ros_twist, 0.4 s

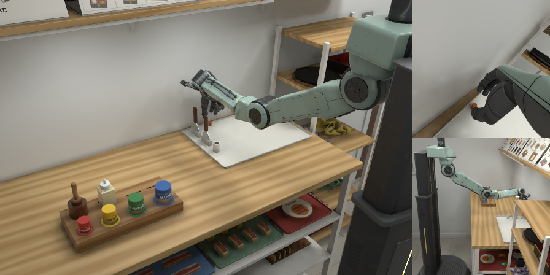R 854 103 68, 15 2 -99, 52 -85 6, 43, tips 20 25 149, 31 87 150, 8 87 149, -13 48 80. Base. Camera -670 796 928, 79 -35 -51, -40 -92 2

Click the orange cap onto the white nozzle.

twist: {linear: {x: -0.001, y: -0.001, z: -0.046}, angular: {x: 0.00, y: 0.00, z: 0.00}}
gripper: {position: 0.035}
thumb: {thumb_x: 0.000, thumb_y: 0.010, thumb_z: 0.000}
index: {index_x: 0.001, index_y: -0.011, index_z: 0.000}
middle: {middle_x: 0.000, middle_y: -0.009, middle_z: 0.000}
ring: {ring_x: 0.000, ring_y: 0.000, ring_z: 0.000}
cmd_vel: {linear: {x: 0.000, y: 0.000}, angular: {z: 0.000}}
